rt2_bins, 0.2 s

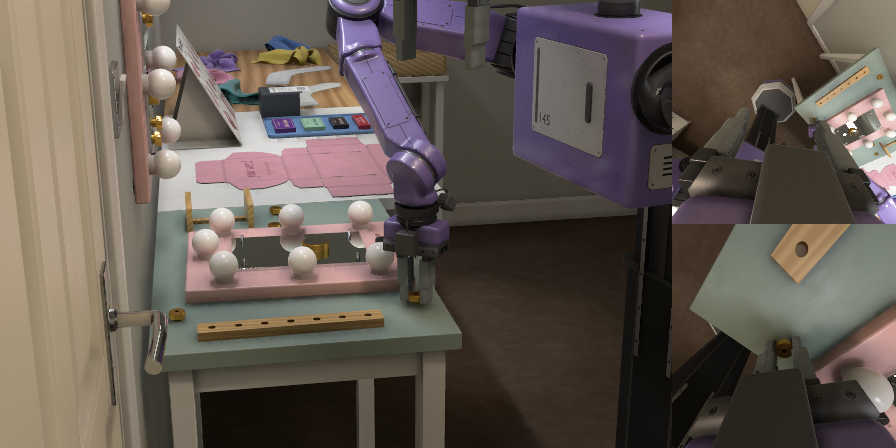R 321 -113 20, 0 0 -100, 67 -74 0, 24. L 420 180 453, 0 0 -100, 46 -89 0, 94. Base. Camera 968 1364 662, -31 -90 -31, -94 33 -2

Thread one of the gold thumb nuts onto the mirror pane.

0 129 124 153 128 127 129 255 128 128 128 128 128 128 0 128 128 128
